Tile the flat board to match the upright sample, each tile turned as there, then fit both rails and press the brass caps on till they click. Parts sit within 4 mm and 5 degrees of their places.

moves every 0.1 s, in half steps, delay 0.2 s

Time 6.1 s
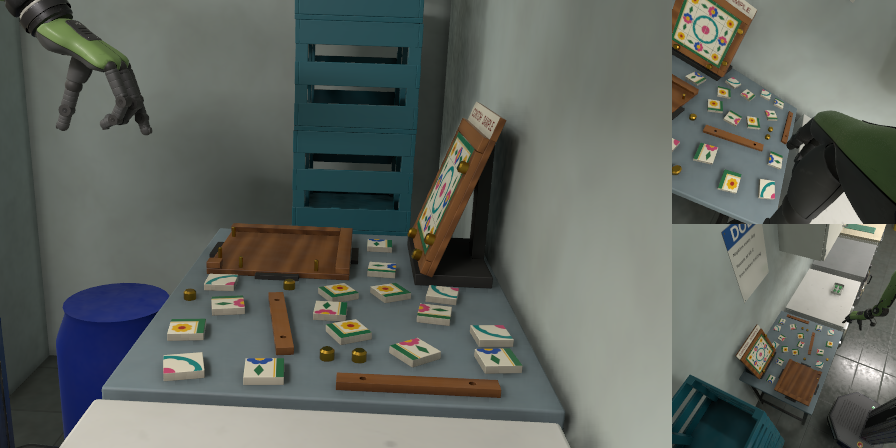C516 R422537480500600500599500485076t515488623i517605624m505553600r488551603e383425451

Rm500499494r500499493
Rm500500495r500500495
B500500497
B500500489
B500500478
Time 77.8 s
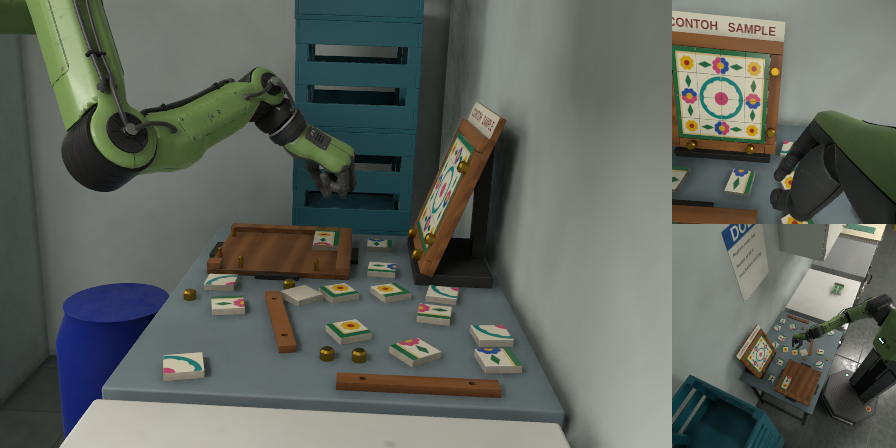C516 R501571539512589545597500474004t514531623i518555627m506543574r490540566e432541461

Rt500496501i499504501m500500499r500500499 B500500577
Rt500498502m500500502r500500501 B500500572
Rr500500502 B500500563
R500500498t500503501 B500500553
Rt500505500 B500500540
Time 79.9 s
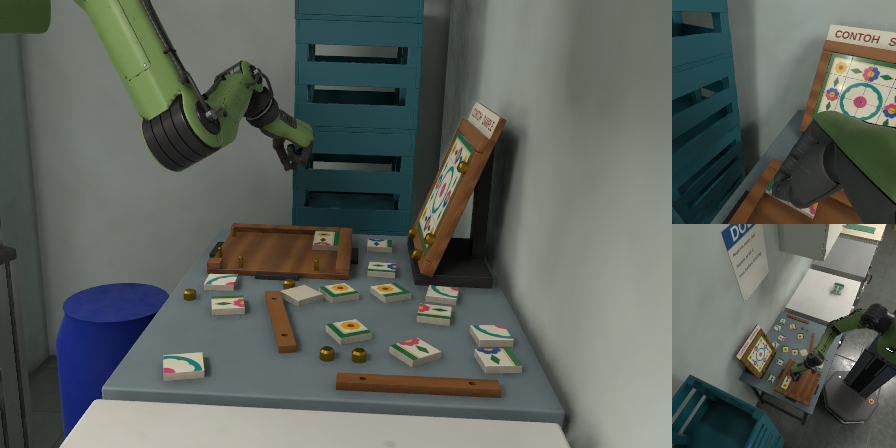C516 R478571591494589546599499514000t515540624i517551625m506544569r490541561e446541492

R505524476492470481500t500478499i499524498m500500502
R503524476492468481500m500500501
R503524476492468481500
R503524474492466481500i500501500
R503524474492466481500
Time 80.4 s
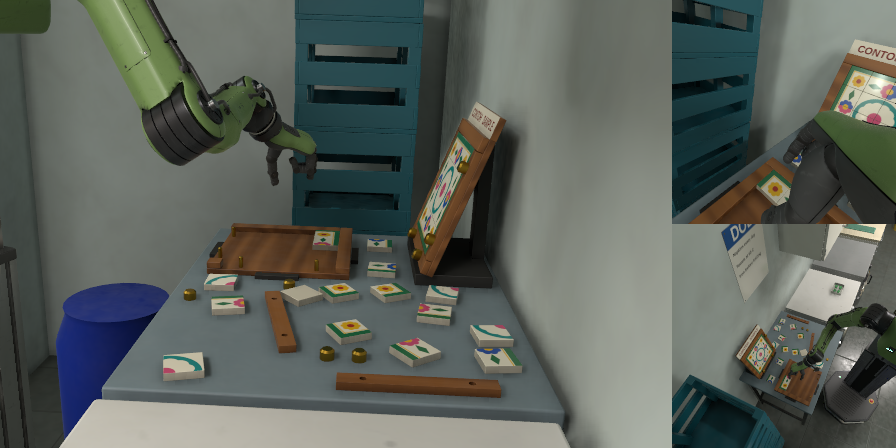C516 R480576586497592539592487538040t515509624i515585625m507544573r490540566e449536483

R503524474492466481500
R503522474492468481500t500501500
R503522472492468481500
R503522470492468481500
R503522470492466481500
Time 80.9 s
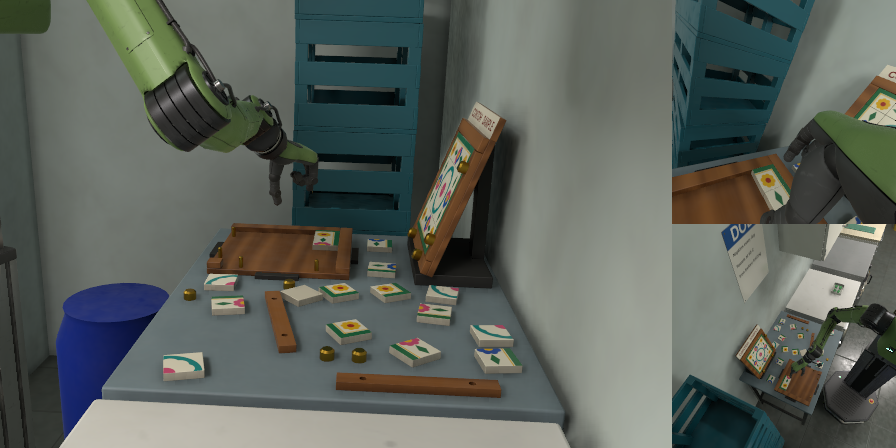C516 R481582579503595532573476564042t515508624i515586625m507543574r490540566e452530475

R503520470494466479500
R503520470494466479500
R504520468494468481500
R504518466494468481500
R504518466494468479500
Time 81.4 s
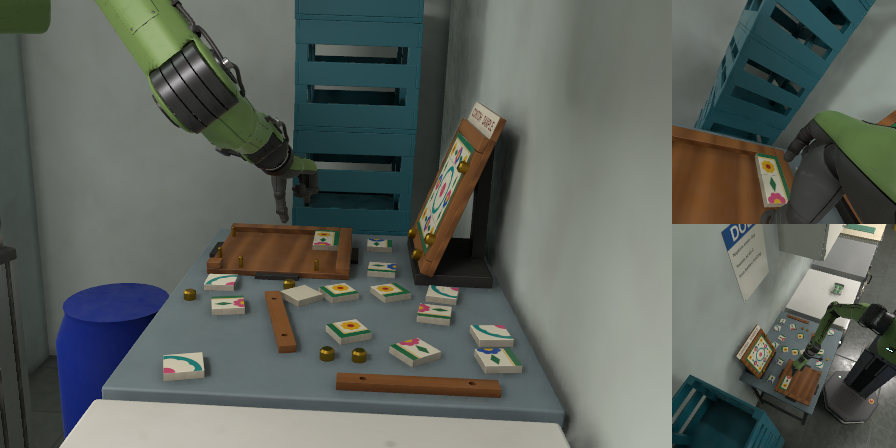C516 R482588572511595528546470583041t515508624i515586625m507543574r490540566e456523469

R504518464494466479500
R504518462494466479500
R505516460494468479500
R505516460494468479500
R503514460496468479500
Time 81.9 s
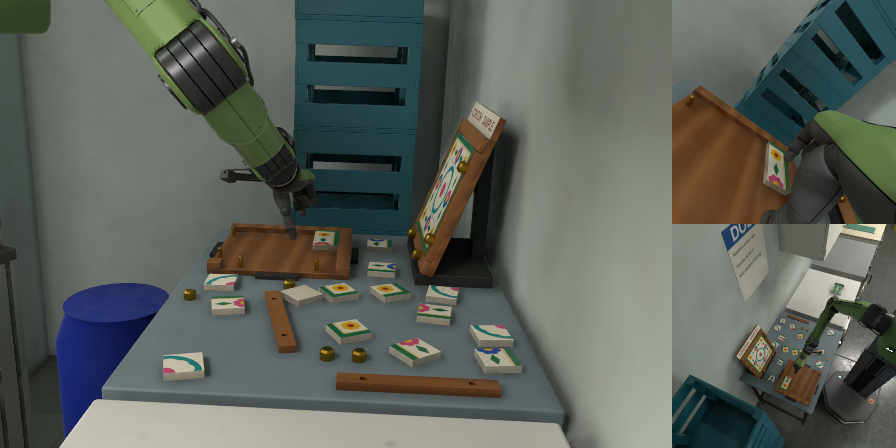C516 R484593563520594528514469594041t515508624i515586625m507543574r490540566e459516466

R503514458496468479500
R503512456496468479500
R505510454498466480500
R506510452499466478500
R506510452499468478500
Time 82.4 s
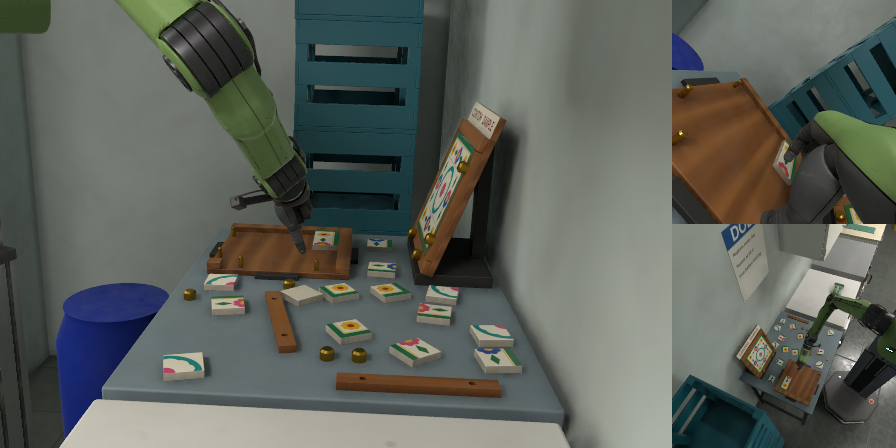C516 R485596552529591531482473595041t515508624i515586625m507543574r490540566e461511463

R506508452499468478500
R504506448499468478500
R504506444499468478500
R503508438499470478500
R502510434501470476500
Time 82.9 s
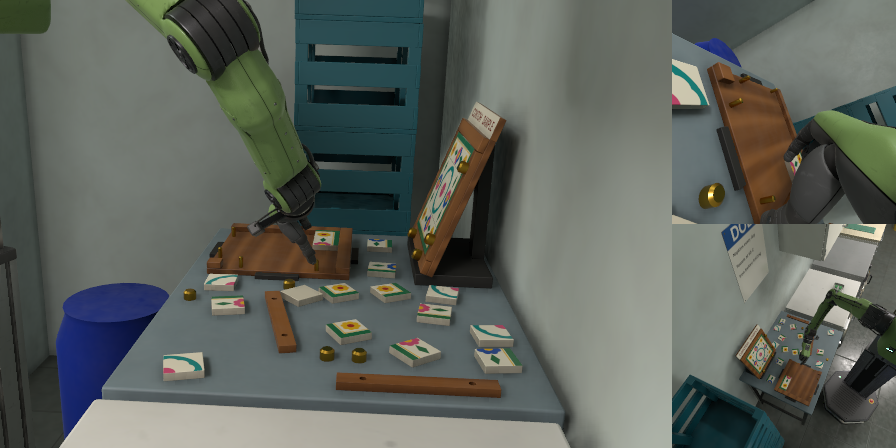C516 R487598540536584540450481585041t515509624i515586625m507543574r490540566e463505461

R500510432501472476500
R497506435500474480500
R498502451500482486500
R499500476501490492500
hold
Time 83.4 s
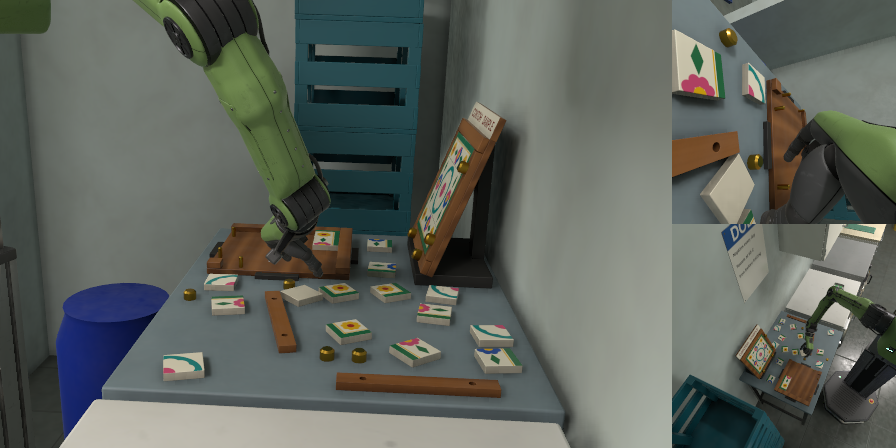C516 R487600524540577550428493569041t515509624i515586625m507543574r490540566e463501458

hold
hold
hold
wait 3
R501516494498508496500
R501532488499516494500
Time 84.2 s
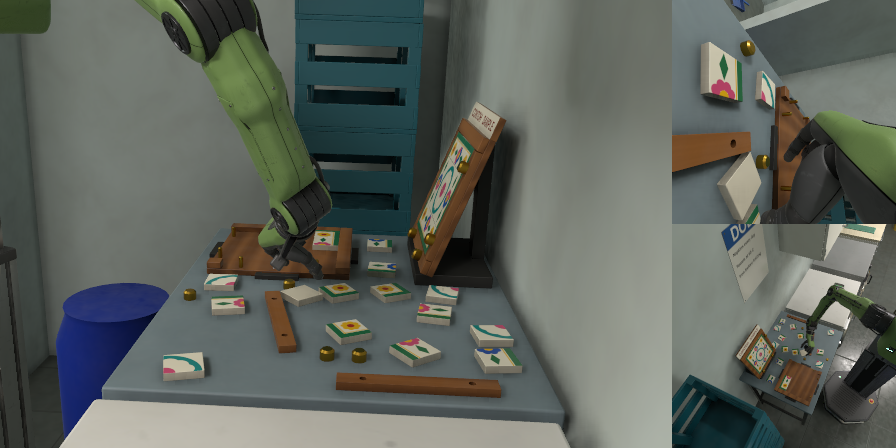C516 R487600521540575552424495565041t515509624i515586625m507543574r490540566e462501457

R499542488501520492500
R497542494501518490500
R496534500501514492500
R498524502501510494500
R500514500
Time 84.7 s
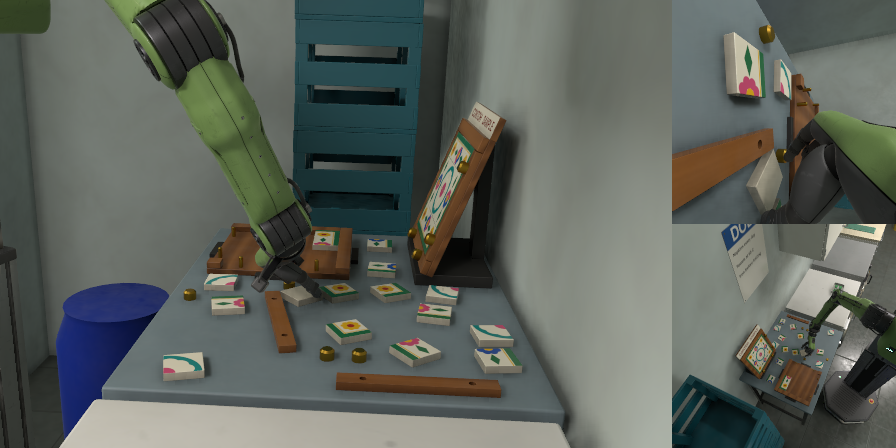C516 R487608519552572546434499575041t515509624i515586625m507543574r490540566e455509455

hold
R500500500
hold
Rt500504500i500496500
Rt500505500i500495500
Rt500505500i500495500
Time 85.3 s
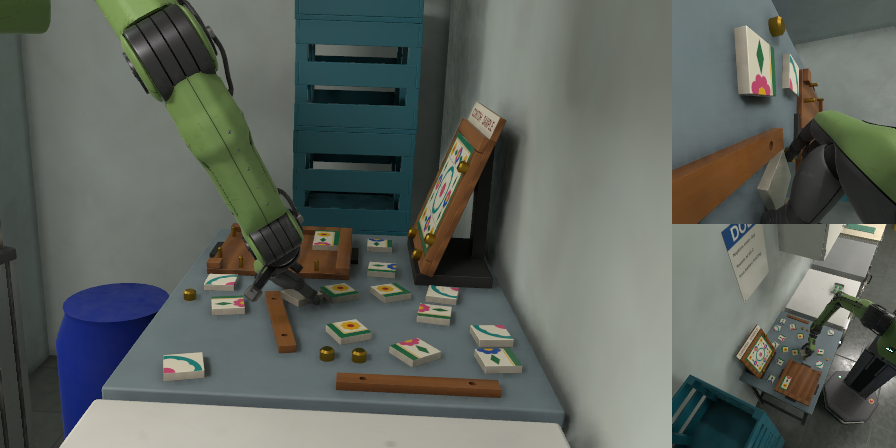C516 R487611519555571545436500577041t515509624i515586625m507543574r490540566e452512455

Rt500504500i500495500
Rt500504500i500495500
Ri500495500
hold
Rt501511499i501489499m500500498r500500498
Rt501519497i502481497m500500497r500500497
Rt502522496i503479496m500500497
Rt502523496i503477495m500500497r500500497
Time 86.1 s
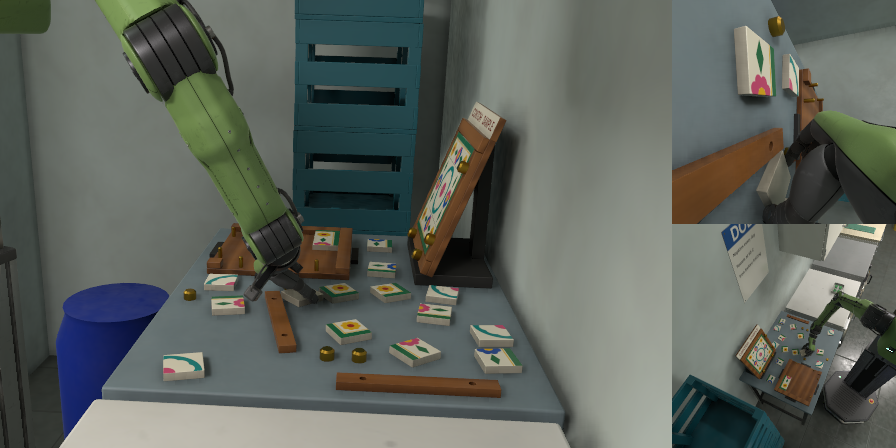C516 R487611519555571545436500577031t515515624i515578626m507544573r490540566e452512455

R500496500m500500497r500500497
R500490498500496502500m500500497
R502478498499492506500m500500497r500500497
R502468500499486508500
R502460500499482510500m500500497r500501497
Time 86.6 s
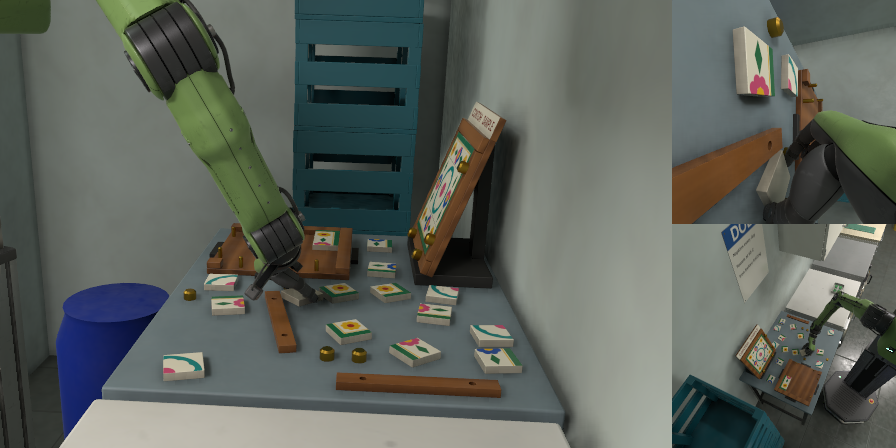C516 R487610519554571545435500576029t515516624i516577626m507544568r490540561e452511455

R502460498499480510500
R504460498501480510500
R504464500503484510500m500501498r500501499
R506478501503496512500
R508492503500508514500
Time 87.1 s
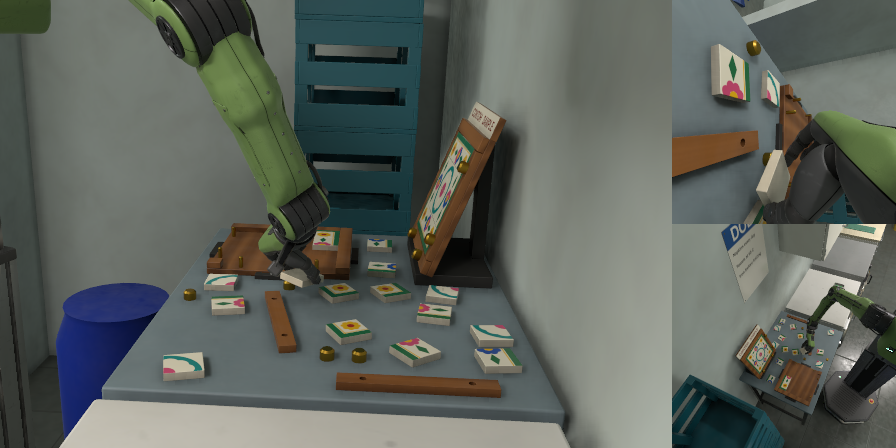C516 R488601519540575552425495566029t515516624i516577626m507544565r490541557e462501457

R512498503496516520500r500501499
R513498506495522524500
R515498508495524528500
R517498508495526528500
R517498506495526528500
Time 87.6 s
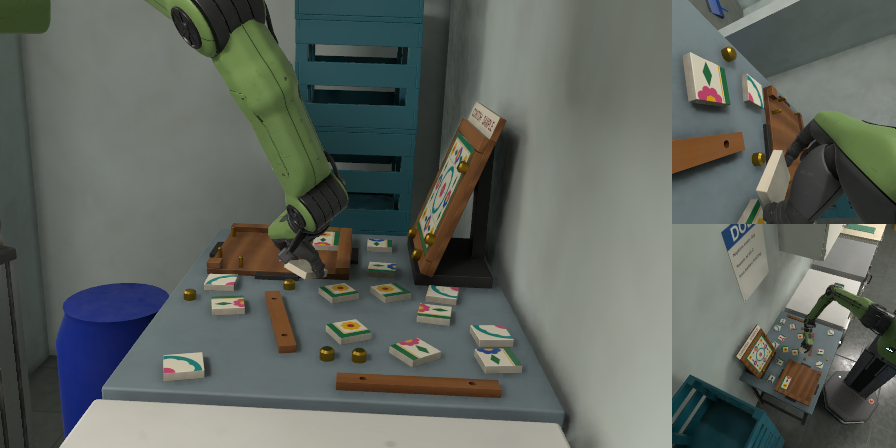C516 R490598519531581549431484571030t515516624i516577626m507545563r490543556e465499459

R518498504497526528500
R518496504497526528500
R518496504495526528500
R518496504495524526500
R518498502497526526500
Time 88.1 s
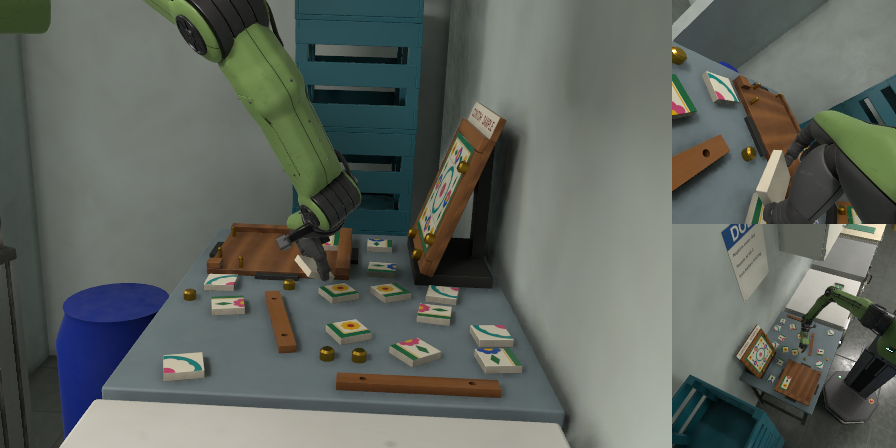C516 R494598520519590540454473585030t515516624i516577626m507545563r490543556e466501461

R516496502497526526500
R516496502497526528500
R518496500497526528500
R518498500499526528500
R518496498499526526500
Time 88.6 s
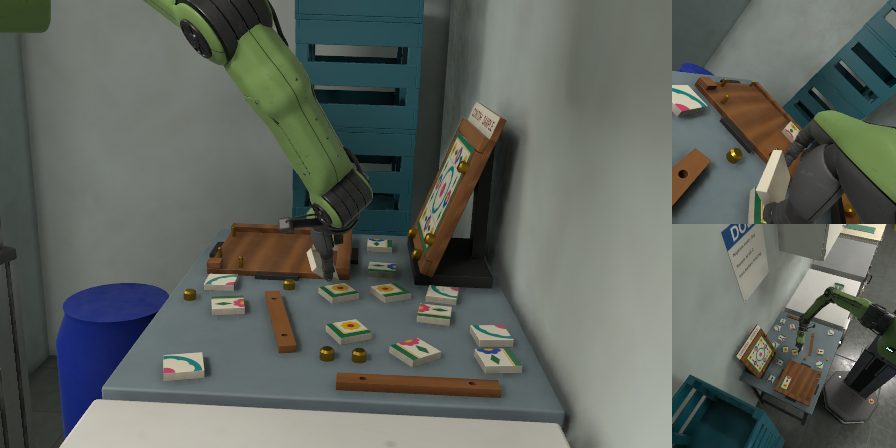C516 R498597521505594533482468593030t515516624i516577626m507545563r490543556e467501462

R517498496499526526500
R517498494499528526500
R515500494499528526500
R517500492501528526500
R515500490501528526500t503523495
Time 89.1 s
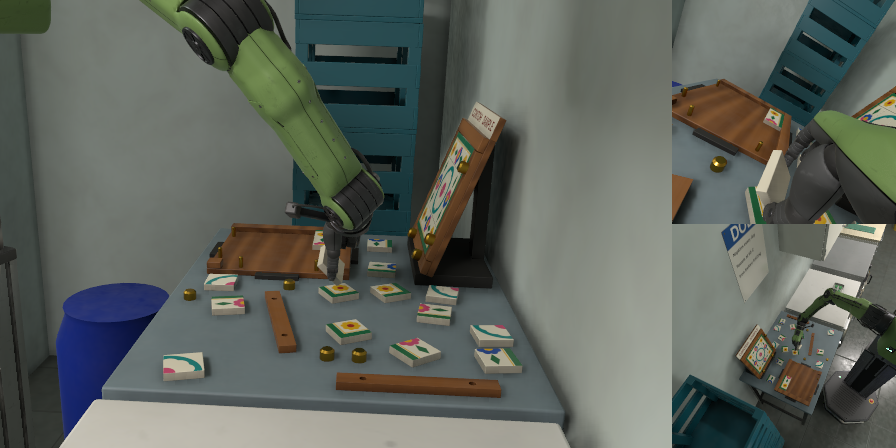C516 R502597520490594533512468594030t515516624i516577626m507545563r490543556e467503463

R515502490501528524500
R515502490501528524500
R516502488503528525500
R516502484503528525500
R516504484503528525500
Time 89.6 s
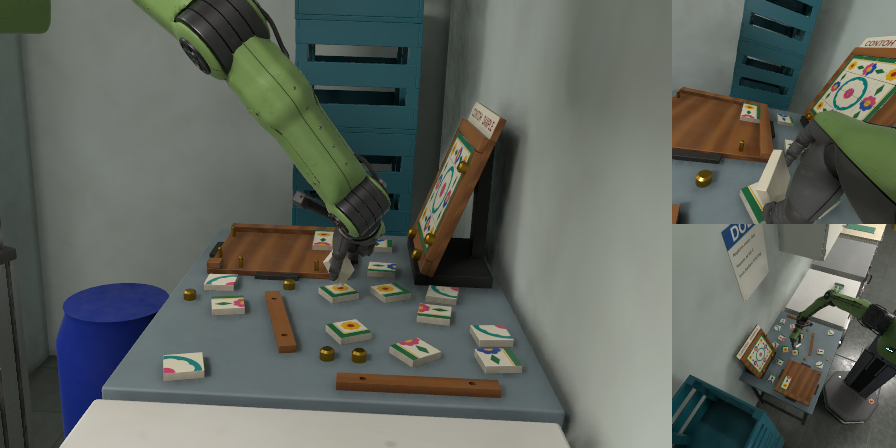C516 R505597518477590538541474587030t516516624i516577626m507545563r490543556e465506464

R516504484505530525500
R516504482505530525500
R516506482505528525500
R514506482505528523500
R514506480505528523500
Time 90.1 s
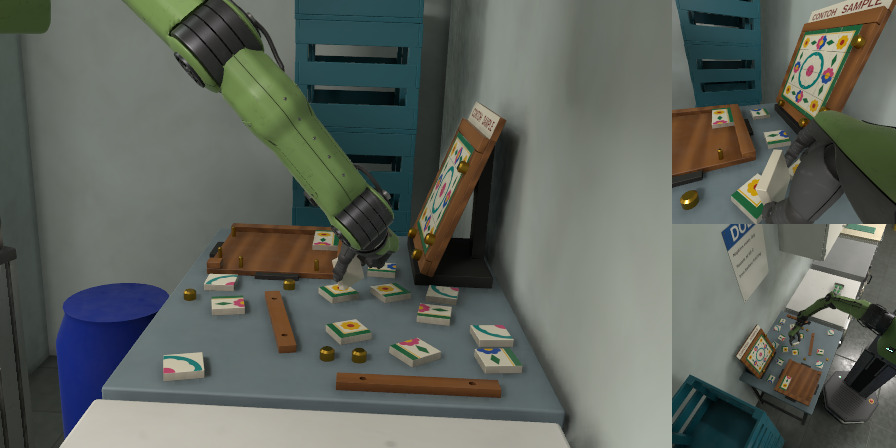C516 R509597514468582548567483573030t516516624i516577626m507545563r490543556e463510465

R514506480505530523500
R515506478505528523500
R512506481506526521500
R510506483506522517500
R507502491503514510500
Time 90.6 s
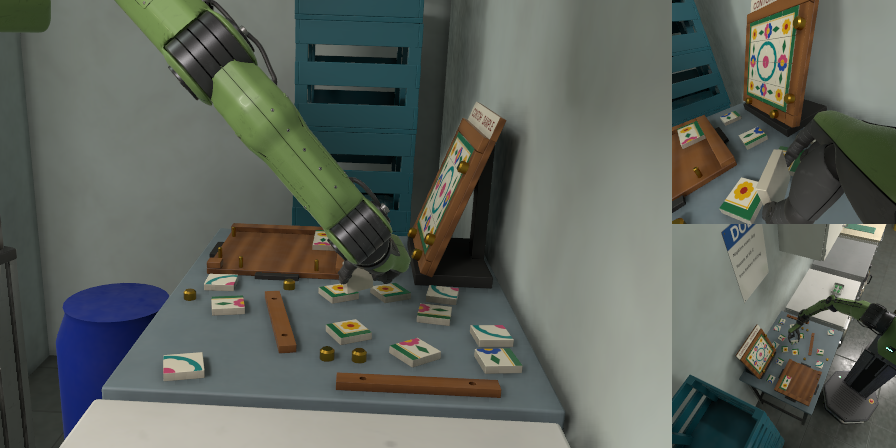C516 R513598509466572560585496553030t516516624i516577626m507545563r490543556e461514467

R502500496
hold
hold
hold
R497518494496504496500
R495536489495508491500
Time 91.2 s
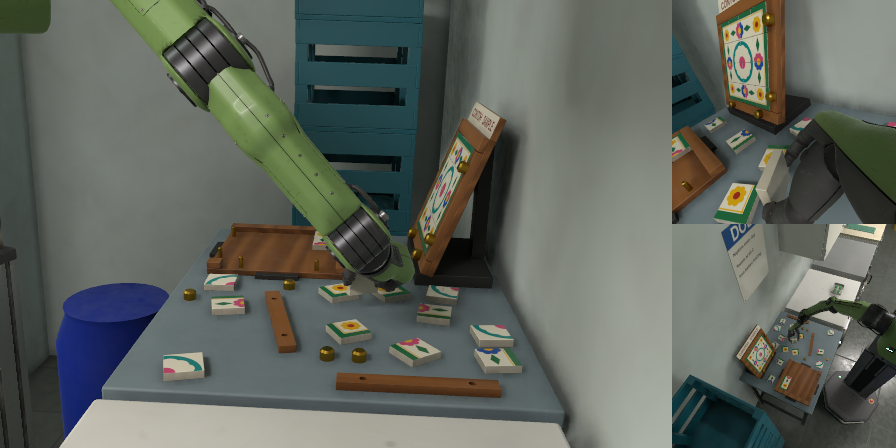C516 R515599507466568566590502544030t516516624i516577626m507545563r490543556e461516468

R495538491497510494500t501522496
R498528498498510498500
R500516500
hold
R500500500500500500500
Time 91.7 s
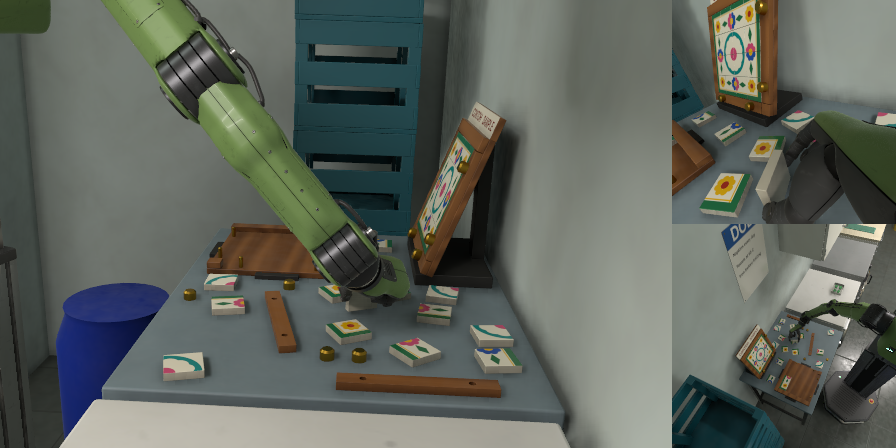C516 R514606505473570566592500538030t516516624i516577626m507545563r490543556e458521469

hold
Rt501517497i501483497
Rt500506499i500494499
Rt500499500i500501500
Rt500498500i501502500
Rt500497500i500503500
Rt500496500i500504500
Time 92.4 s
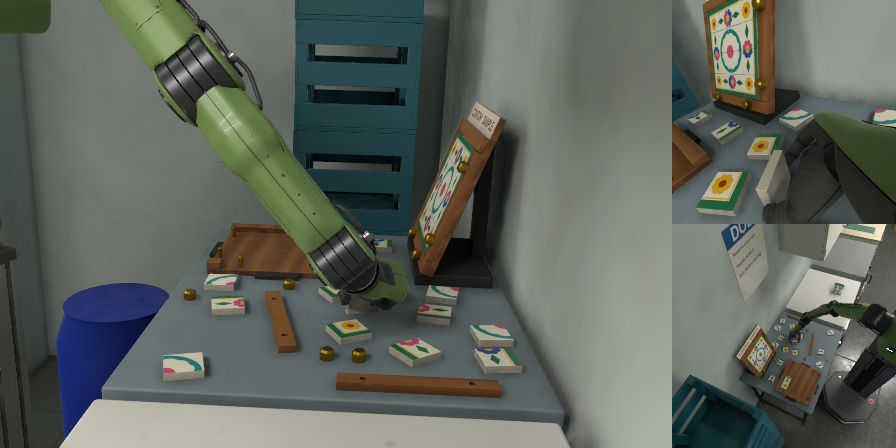C516 R514607506474570566593500537032t515515624i515578625m507545563r490543556e457521470

Rt500491500i500509500m500499505r500498504
Rm500498507r500497506
Rt500495500i500505500m500498507r500498508
Rt500499500m500500506
Rr500500504
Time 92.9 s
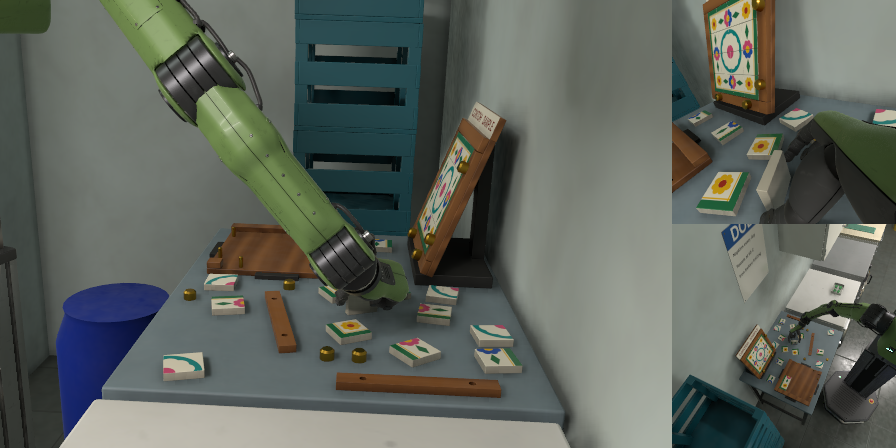C516 R514607506474570566593500537044t515506624i515587626m507543567r490541559e457521470

Rm500501503
hold
R500494500500498500500
R500486500502496502500
R502476500504494504500
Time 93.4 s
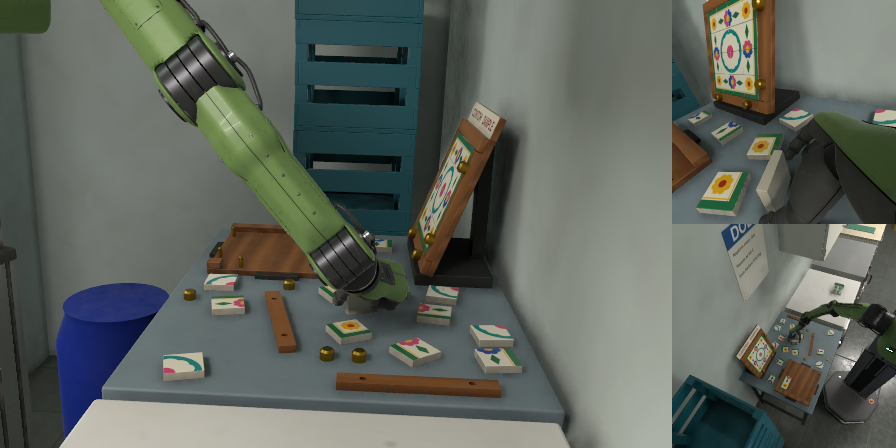C516 R514607506474570566593500537046t515505624i515588626m507543574r490540566e457521470

R502466500506490505500
R502458500506488505500
R502454500507486507500
R500456500507488507500
R502462502506490505500
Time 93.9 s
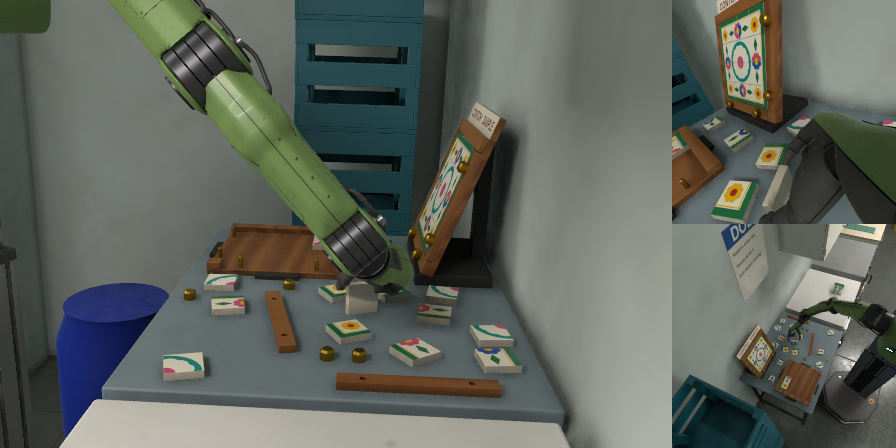C516 R514599505466567566590502544046t515505624i515588626m507543574r490540566e460517468

R509478509496494502500
R518494520486498496500
R527504531475500493500
R532504540469502490500
R529502542465502488500
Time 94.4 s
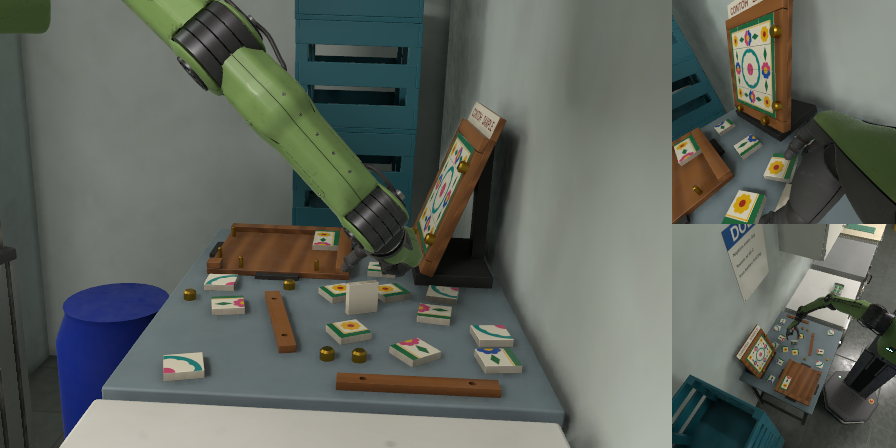C516 R517593508461569561587505550046t515505624i515588626m507543574r490540566e464511467

R524502539465504486500
R518504532465504486500
R511504525466504484500
R508502521466504482500
R504500517466504480500
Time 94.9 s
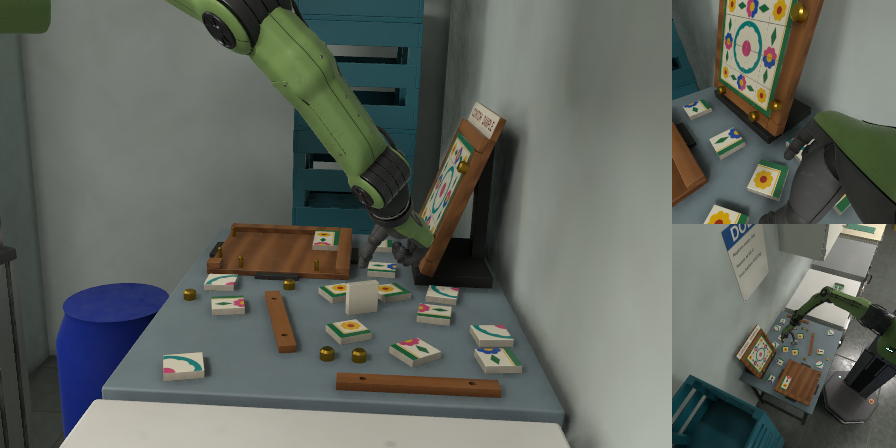C516 R523595516471588539589510545046t515505624i515588626m507543574r490540566e472498467

R500498514466504478500
R497496510468502478500
R493492507471502476500
R492492503471502474500
R490490499471500474500
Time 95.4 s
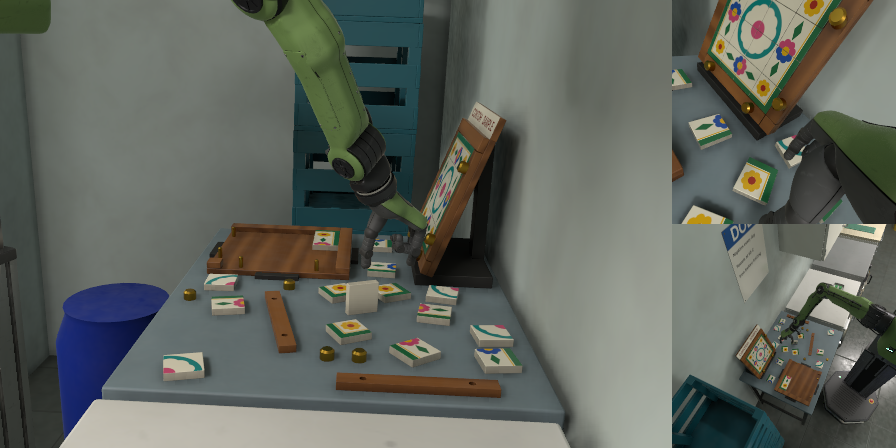C516 R524595519489599512591505540046t515505624i515588626m507543574r490540566e478488471

R487488494471498474500
R485484492471498474500
R485482494473500475500
R485478492471500476500
R483474490470500478500
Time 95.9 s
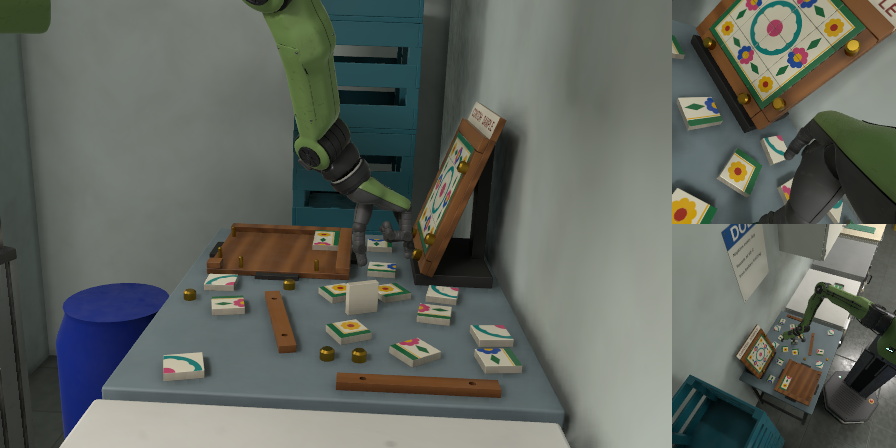C516 R522592517512598487591494541046t515505624i515588626m507543574r490540566e479486473

R483470490468502480500
R483466492468502480500
R481460492466504482500
R483456492466504484500
R481452492463506486500
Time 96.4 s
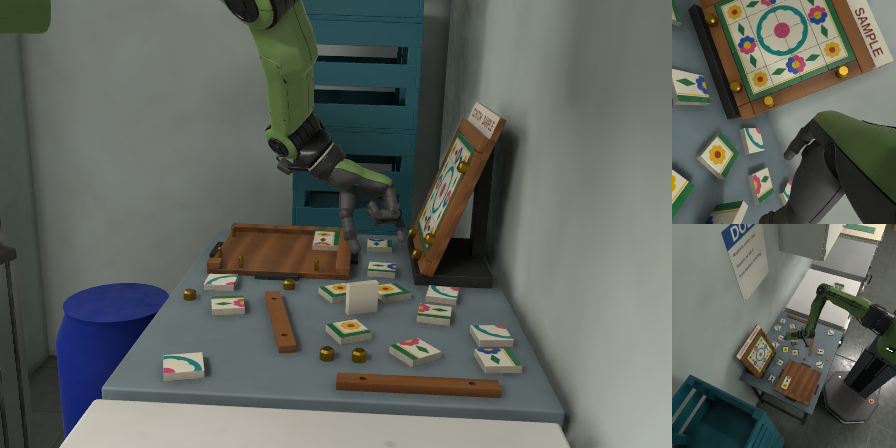C516 R519584514529588462590489542046t515505624i515588626m507543574r490540566e477490470

R483446492463506488500
R481442492463508490500
R483440490465508492500
R483442490469508492500
R487448490472508495500
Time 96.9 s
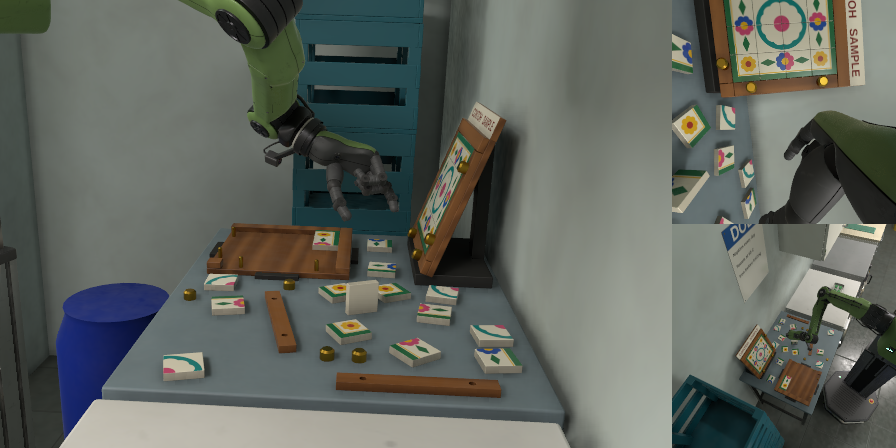C516 R514570511534568435591492540046t515505624i515588626m507543574r490540566e475496470

R493468495
R498486498492502499500
hold
hold
R500500500
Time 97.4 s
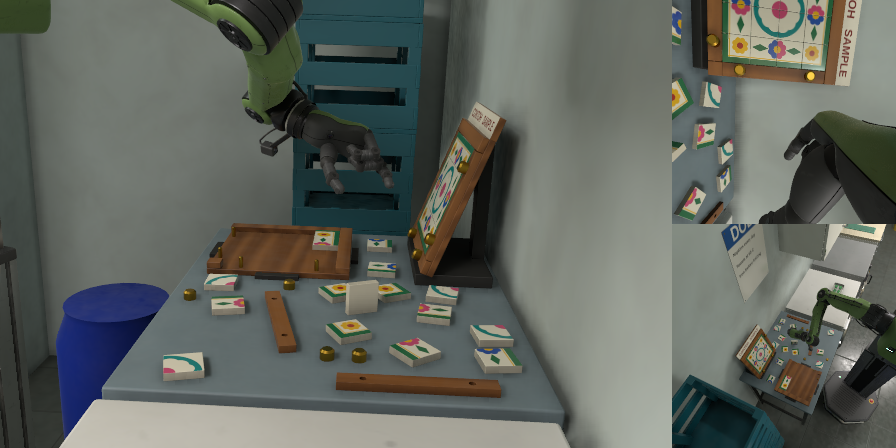C516 R512561509533555424593496537046t515505624i515588626m507543574r490540566e475498472

hold
hold
R500502500
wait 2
R500500500
hold
R500502500
R500512500e500512500
R500528500e500528500
R500544502e500544500
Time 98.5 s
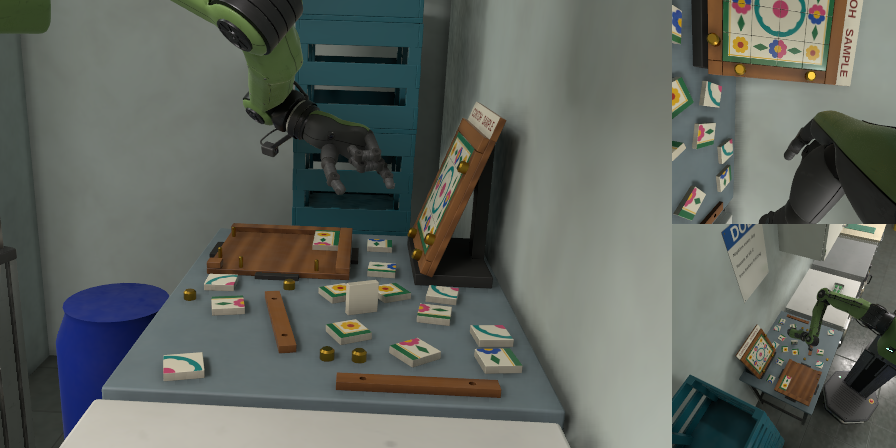C516 R512561509533555424593496537046t515505624i515588626m507543574r490540566e475498472

R500554502e498550500
R500560502e496554498
R498556502e496552498
R498552502500500498500e498550500
R498548502e500546500
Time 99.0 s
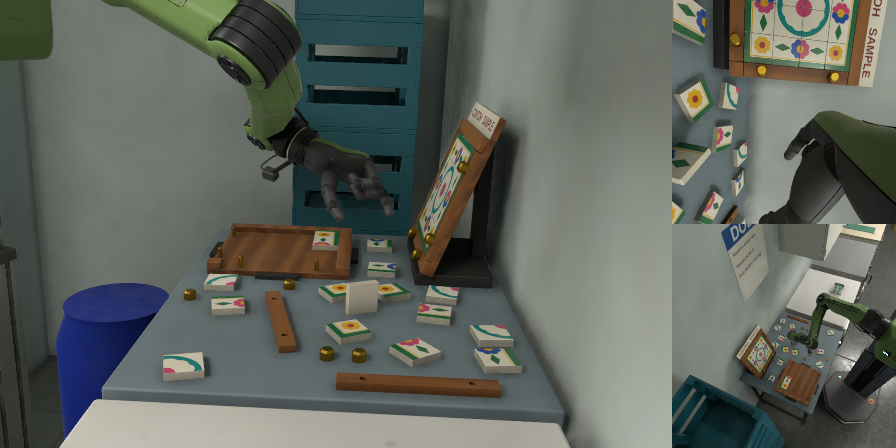C516 R512574509533556424593496537046t515505624i515588626m507543574r490540566e475509472

R500550502e500548500
R500548502e500548500
R498550502e498550500
R498548502e500548500
R498542502e502546500
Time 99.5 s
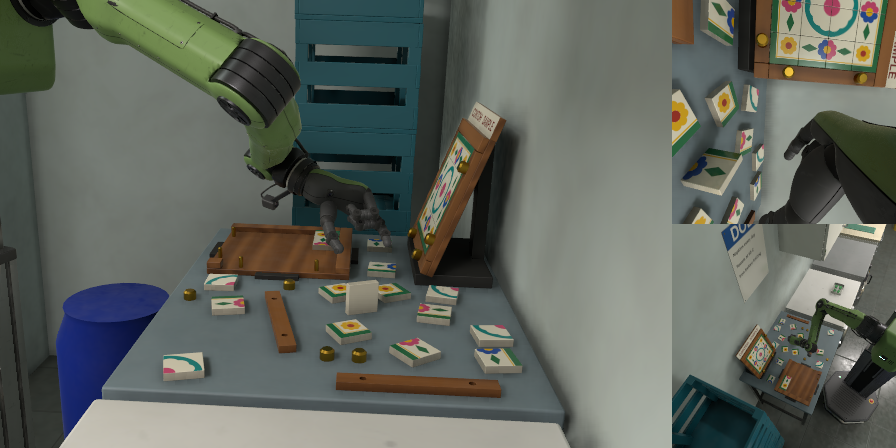C516 R512586509533556424593496537046t515505624i515588626m507543574r490540566e474521472

R500528502e504534502
Re504516502
R500502500
hold
hold
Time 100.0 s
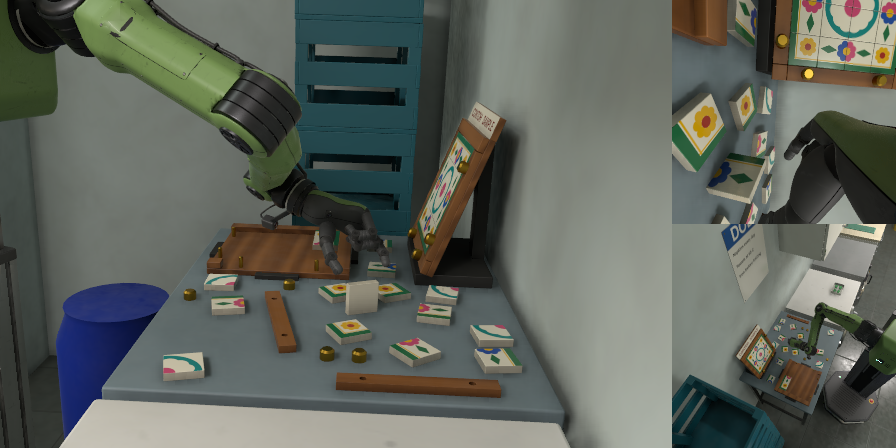C516 R512594510533556424593495537046t515505624i515588626m507543574r490540566e475531472

hold
R500520500504500504500
R502540500507502509500
R502550500509502511500
R502548500507500511500
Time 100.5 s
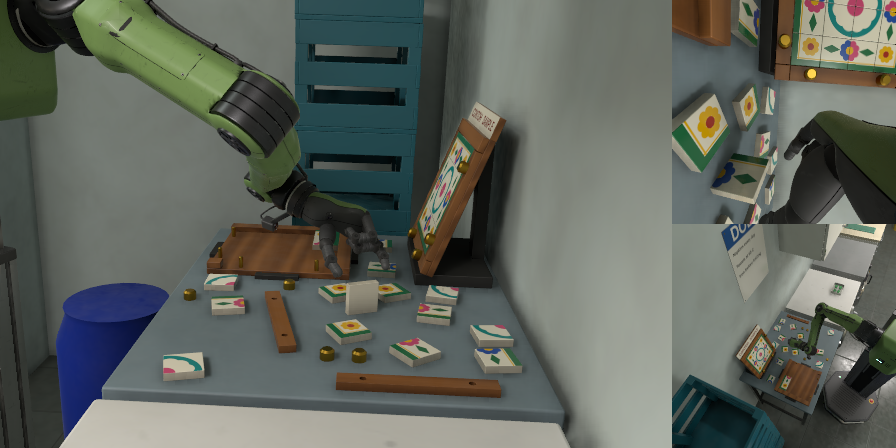C516 R512596509532558425593497537046t515505624i515588626m507543574r490540566e474531472

R500540500505498509500
R500528500503500506500
hold
hold
hold
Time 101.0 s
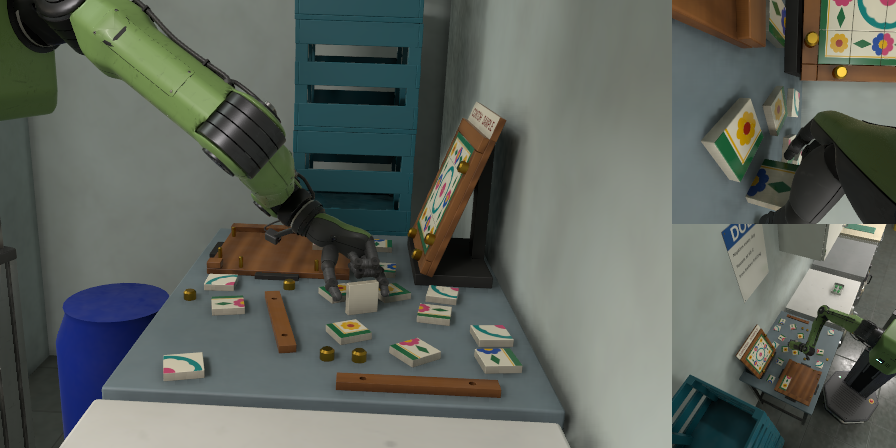C516 R513606509527563427593503536046t515505624i515588626m507543574r490540566e470538470

Rt500504500i500497500
Rt500505500i500496500
Ri500496500
Rt500504500i500496500
Rt500504500i500496500
Rt500504500i500496500
R500502500t500503500i500495500
